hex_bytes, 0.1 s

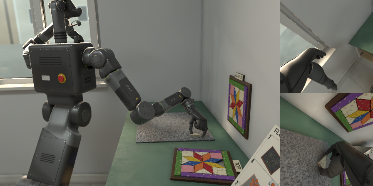R 287 502 1123, -18 95 -25, 82 0 -57, 32, tips 15 13 125, 15 77 126, 6 44 73, -10 40 65, -21 39 59. L -429 48 1610, 0 100 0, -39 0 -92, 96, tips 15 12 123, 21 -106 124, 4 -106 125, -13 -107 122, -28 -104 102. Base. Camera 527, -1 23 97, 100 4 0

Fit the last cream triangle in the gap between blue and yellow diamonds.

7FF8037FA800800800D2980180D8017FF7F480380080080080080D7F6800800800800800800800800800000800800800800800800800800800800800800800800800800800800
